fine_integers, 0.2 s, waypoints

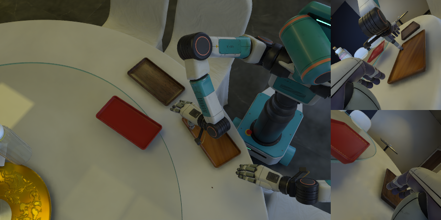R 447 -354 805, -8 -40 -92, -16 -90 40, 93, tips 13 -11 121, 21 103 119, 4 105 123, -13 105 119, -28 102 98. L 521 19 818, 5 -39 -92, -4 92 -39, 93, tips 15 10 122, 21 -103 119, 4 -105 123, -13 -106 119, -28 -102 98. Camera 981 -50 2049, -38 -27 -89, -54 84 -3
44671,-35408,80459,27190,-2352,-599,9310,1298,-1071,12142,2126,10339,11906,395,10507,12291,-1254,10537,11946,-2835,10150,9842,52089,1891,81796,-709,30319,-6174,9310,1468,969,12189,2122,-10342,11904,398,-10495,12289,-1252,-10559,11938,-2834,-10153,9840

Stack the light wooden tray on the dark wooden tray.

48033,-36378,80411,27136,-2363,-527,9310,1726,-1043,12158,2128,10337,11907,393,10506,12291,-1256,10535,11947,-2836,10149,9843,52068,1896,81794,-705,30325,-6173,9310,1453,968,12186,2128,-10339,11906,396,-10490,12291,-1258,-10562,11937,-2837,-10150,9843
